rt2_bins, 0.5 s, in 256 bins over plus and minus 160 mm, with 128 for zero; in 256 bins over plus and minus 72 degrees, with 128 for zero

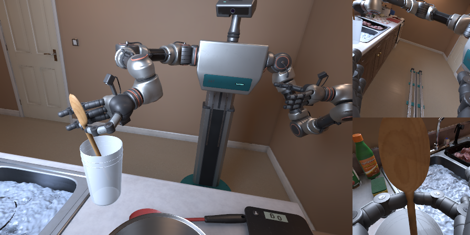R 844 -410 240, 82 -48 -30, -50 -86 0, 5, tips 0 -13 128, 23 79 145, 0 9 129, -23 79 145. L 400 198 285, 3 -100 -7, -97 -5 23, 126, tips 0 76 145, 23 -74 147, 0 -74 147, -23 -74 147. Camera 1233 -136 471, -91 -11 -39, -15 99 8

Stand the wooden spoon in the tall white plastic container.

0 126 128 99 128 128 128 255 128 128 128 128 128 128 128 128 128 128 128 128 128 128 128 128 128 128 0 128 128 128 128 128 128 128 128 128 128 128 128
